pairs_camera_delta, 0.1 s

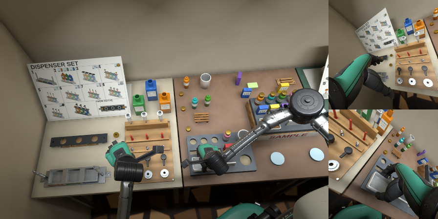R 157 219 1004, 3 64 77, -6 -77 64, 52, tips 14 13 125, 24 80 126, 6 80 126, -10 43 56, -22 41 51. L -126 176 849, 5 50 87, 53 72 -44, 96, tips 15 12 123, 21 -106 124, 4 -106 125, -13 -107 122, -28 -104 102. Base. Camera 1056, -6 -50 -87

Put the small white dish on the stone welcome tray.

R: position x=+0 y=+1 z=+2 grip=-15 thumb thumb_x=+0 thumb_y=+10 thumb_z=-1 index index_x=+0 index_y=-3 index_z=+0 middle middle_x=+0 middle_y=-5 middle_z=-1 ring ring_x=+0 ring_y=+0 ring_z=+0 little little_x=+0 little_y=+1 little_z=+0 | L: position x=+0 y=+0 z=+0
